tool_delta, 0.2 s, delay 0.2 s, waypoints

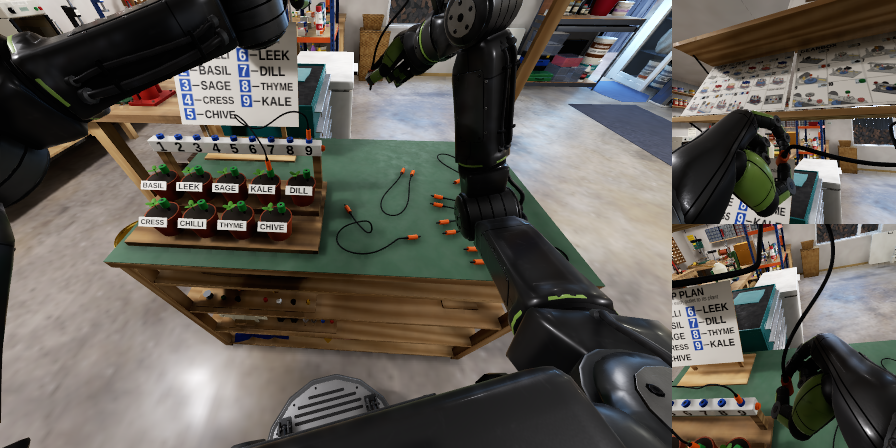R 64 144 528, -69 68 25, 30 -5 95, 1, tips 17 34 106, 19 57 108, 6 45 63, -10 43 56, -22 42 51. L -58 10 544, 33 39 86, 43 74 -51, 0, tips 16 -35 105, 24 -55 107, 6 -45 63, -11 -43 56, -22 -42 50. Base. Camera 493, 0 74 67, 100 0 0

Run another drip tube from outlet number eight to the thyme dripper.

R547522464499500500499t501505498i501495497m500500500r501500500l501499501 L428530523482496472500t503498499i496505496m500500500r500500500l501500500 B500500500
